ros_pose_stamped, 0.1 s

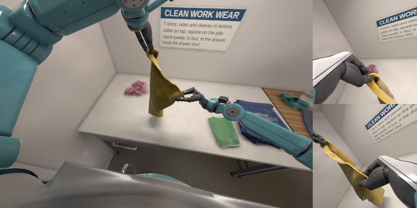R 460 -29 1172, -14 96 -23, 99 14 0, 0, tips 15 36 125, 21 47 125, 4 48 126. L 507 114 1361, 24 -25 -94, -79 -62 -4, 0, tips 17 -35 124, 22 -49 125, 5 -47 125. Base. Head 10 50. Camera 100 13 1532, 63 11 -77, 18 -98 0
right_pose: {position: {x: 0.4596, y: -0.0294, z: 1.1721}, orientation: {x: -0.513, y: -0.592, z: -0.407, w: 0.470}}
right_gripper: {position: 0.0000}
right_thumb: {thumb_x: 0.0152, thumb_y: 0.0362, thumb_z: 0.1249}
right_index: {index_x: 0.0209, index_y: 0.0469, index_z: 0.1245}
right_middle: {middle_x: 0.0045, middle_y: 0.0479, middle_z: 0.1256}
left_pose: {position: {x: 0.5073, y: 0.1137, z: 1.3610}, orientation: {x: 0.884, y: -0.434, z: 0.164, w: 0.061}}
left_gripper: {position: 0.0000}
left_thumb: {thumb_x: 0.0171, thumb_y: -0.0354, thumb_z: 0.1245}
left_index: {index_x: 0.0220, index_y: -0.0495, index_z: 0.1254}
left_middle: {middle_x: 0.0048, middle_y: -0.0469, middle_z: 0.1253}
base: {forward: 0.0000, left: 0.0000, turn_left: 0.000}
head: {pan: 0.176, tilt: 0.873}

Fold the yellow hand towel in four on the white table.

right_pose: {position: {x: 0.4617, y: -0.0437, z: 1.1826}, orientation: {x: -0.514, y: -0.629, z: -0.383, w: 0.441}}
right_thumb: {thumb_x: 0.0200, thumb_y: 0.0746, thumb_z: 0.1050}
right_index: {index_x: 0.0174, index_y: 0.0243, index_z: 0.1122}
right_middle: {middle_x: 0.0049, middle_y: 0.0343, middle_z: 0.1179}
left_pose: {position: {x: 0.5044, y: 0.1190, z: 1.3560}, orientation: {x: 0.902, y: -0.398, z: 0.142, w: 0.088}}
left_thumb: {thumb_x: 0.0205, thumb_y: -0.0728, thumb_z: 0.1057}
left_index: {index_x: 0.0179, index_y: -0.0235, index_z: 0.1114}
left_middle: {middle_x: 0.0053, middle_y: -0.0343, middle_z: 0.1180}
